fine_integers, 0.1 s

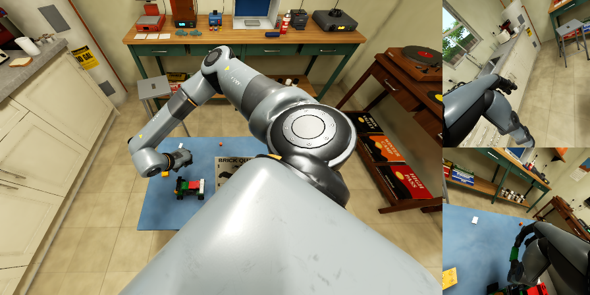R 424 -144 116, 2 0 -100, 6 -100 0, 14, tips 17 25 108, 26 66 109, 6 44 68, -13 41 60. L 434 471 413, 1 0 -100, -100 0 -1, 96, tips 17 13 122, 29 -106 123, 6 -107 125, -18 -107 121. Base. Head -46 58. Camera 98 -50 719, 37 -39 -85, -72 -69 0
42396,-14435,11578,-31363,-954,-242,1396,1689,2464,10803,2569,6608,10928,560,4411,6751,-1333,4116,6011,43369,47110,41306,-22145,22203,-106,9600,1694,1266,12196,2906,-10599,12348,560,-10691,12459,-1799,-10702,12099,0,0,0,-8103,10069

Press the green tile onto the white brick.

36596,-14482,13228,-31094,-4703,-179,5,1802,3265,10494,2471,5625,10516,560,4410,6596,-1333,4232,5849,43315,47096,41343,-22138,22194,-108,9600,1695,1267,12196,2906,-10599,12348,560,-10691,12459,-1799,-10702,12099,11,0,-1,-8101,10069
